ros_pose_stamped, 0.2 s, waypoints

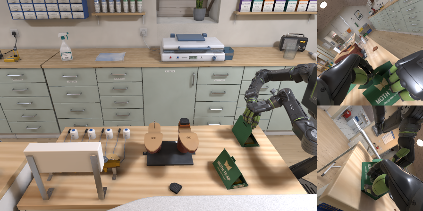R 407 -61 38, 34 42 -84, -1 90 44, 28, tips 15 25 124, 21 68 126, 4 68 125, -13 69 122, -27 71 109. L 464 -1 124, 26 -3 -97, -96 14 -26, 0, tips 16 -42 124, 21 -55 125, 5 -53 125, -12 -49 121, -27 -51 110. Base. Camera 971 1003 789, -2 -87 -49, -100 2 0
right_pose: {position: {x: 0.4073, y: -0.0608, z: 0.0377}, orientation: {x: 0.034, y: 0.959, z: 0.223, w: 0.170}}
right_gripper: {position: 0.0282}
right_thumb: {thumb_x: 0.0147, thumb_y: 0.0248, thumb_z: 0.1243}
right_index: {index_x: 0.0208, index_y: 0.0679, index_z: 0.1255}
right_middle: {middle_x: 0.0036, middle_y: 0.0682, middle_z: 0.1250}
right_ring: {ring_x: -0.0126, ring_y: 0.0689, ring_z: 0.1219}
right_little: {little_x: -0.0273, little_y: 0.0707, little_z: 0.1091}
left_pose: {position: {x: 0.4644, y: -0.0007, z: 0.1237}, orientation: {x: -0.649, y: 0.749, z: -0.096, w: 0.090}}
left_gripper: {position: 0.0000}
left_thumb: {thumb_x: 0.0156, thumb_y: -0.0421, thumb_z: 0.1241}
left_index: {index_x: 0.0211, index_y: -0.0553, index_z: 0.1253}
left_middle: {middle_x: 0.0046, middle_y: -0.0530, middle_z: 0.1254}
left_ring: {ring_x: -0.0123, ring_y: -0.0494, ring_z: 0.1213}
left_little: {little_x: -0.0275, little_y: -0.0514, little_z: 0.1096}
base: {forward: 0.0000, left: 0.0000, turn_left: 0.000}

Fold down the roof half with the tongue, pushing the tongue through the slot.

right_pose: {position: {x: 0.4042, y: -0.0608, z: 0.0395}, orientation: {x: 0.032, y: 0.961, z: 0.218, w: 0.166}}
right_gripper: {position: 0.0281}
right_thumb: {thumb_x: 0.0147, thumb_y: 0.0249, thumb_z: 0.1243}
right_index: {index_x: 0.0201, index_y: 0.0678, index_z: 0.1252}
right_middle: {middle_x: 0.0046, middle_y: 0.0670, middle_z: 0.1249}
right_ring: {ring_x: -0.0126, ring_y: 0.0688, ring_z: 0.1219}
right_little: {little_x: -0.0277, little_y: 0.0702, little_z: 0.1094}
left_pose: {position: {x: 0.4476, y: -0.0009, z: 0.1150}, orientation: {x: -0.643, y: 0.745, z: -0.123, w: 0.128}}
left_thumb: {thumb_x: 0.0157, thumb_y: -0.0524, thumb_z: 0.1200}
left_index: {index_x: 0.0201, index_y: -0.0496, index_z: 0.1233}
left_middle: {middle_x: 0.0047, middle_y: -0.0507, middle_z: 0.1245}
left_ring: {ring_x: -0.0118, ring_y: -0.0467, ring_z: 0.1200}
left_little: {little_x: -0.0275, little_y: -0.0514, little_z: 0.1097}
base: {forward: -0.0005, left: 0.0000, turn_left: 0.000}
